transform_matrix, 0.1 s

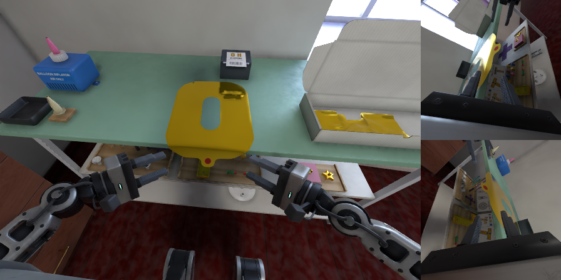R 361 -78 4, 56 80 -22, 34 2 94, 44. L 347 162 5, 62 -75 -21, -34 -2 -94, 44. Base. Camera 116 8 405, 63 7 -77, 10 -99 0
right matrix: -0.756 0.344 0.557 0.361 0.599 0.020 0.800 -0.078 0.264 0.939 -0.221 0.004; gripper: 0.044
left matrix: -0.704 -0.342 0.623 0.347 -0.658 -0.018 -0.753 0.162 0.269 -0.940 -0.212 0.005; gripper: 0.044
base: 0.000 0.000 0.000

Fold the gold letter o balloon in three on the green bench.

right matrix: -0.756 0.344 0.557 0.363 0.599 0.020 0.800 -0.074 0.264 0.939 -0.221 0.004
left matrix: -0.704 -0.341 0.623 0.350 -0.658 -0.018 -0.753 0.159 0.268 -0.940 -0.212 0.005
